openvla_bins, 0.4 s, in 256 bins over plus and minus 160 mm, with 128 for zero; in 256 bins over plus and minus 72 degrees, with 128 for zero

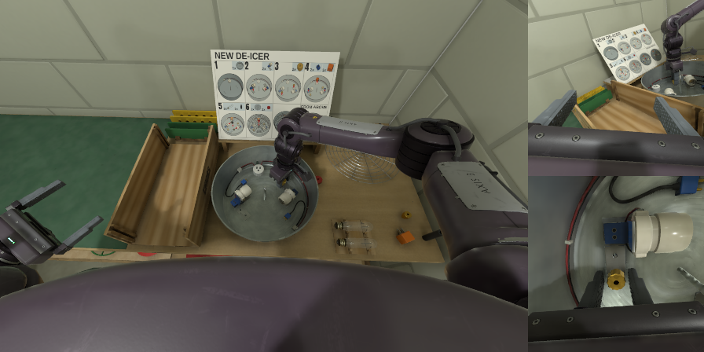R 73 20 753, 0 51 86, -70 61 -36, 34. L -426 62 446, 60 -65 47, 74 68 0, 110. Base. Camera 683, 0 -51 -86

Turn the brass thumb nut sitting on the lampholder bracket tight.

128 127 128 128 85 56 78 128 128 128 128 128 128 255 128 128 128
